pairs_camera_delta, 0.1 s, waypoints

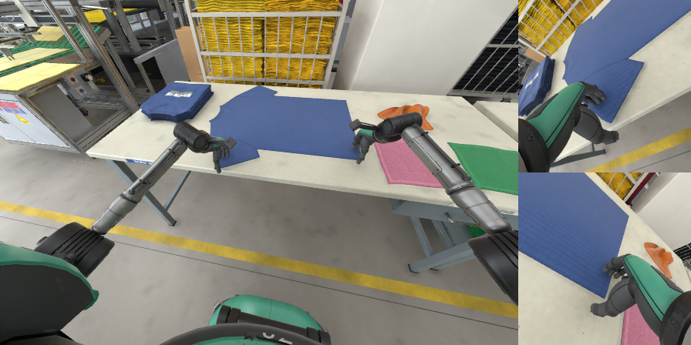R 377 -75 663, 1 66 75, 20 -74 65, 70, tips 15 4 124, 21 89 126, 4 90 125, -12 90 122, -27 89 109. L -139 -41 659, 3 67 75, -19 74 -65, 70, tips 15 -4 124, 21 -89 125, 4 -90 125, -12 -90 122, -27 -88 110. Base. Head 12 41. Camera 1286, -3 -66 -75

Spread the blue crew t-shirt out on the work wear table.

R: position x=+0 y=+3 z=+2 rotation rx=+0.1 ry=+0.6 rz=-0.4 grip=+1 thumb thumb_x=+0 thumb_y=+0 thumb_z=+0 index index_x=+0 index_y=+0 index_z=+0 middle middle_x=+0 middle_y=+0 middle_z=+0 ring ring_x=+0 ring_y=+0 ring_z=+0 little little_x=-1 little_y=+3 little_z=-1 | L: position x=+0 y=+3 z=+3 rotation rx=+0.5 ry=+0.3 rz=+0.4 grip=+1 thumb thumb_x=+0 thumb_y=+0 thumb_z=+0 index index_x=+0 index_y=+0 index_z=+0 middle middle_x=+0 middle_y=+0 middle_z=+0 ring ring_x=+0 ring_y=+0 ring_z=+0 little little_x=-1 little_y=-3 little_z=-2 | base forward=+0 left=+1 turn_left=+0.0 | head pan=+0.1 tilt=-0.1
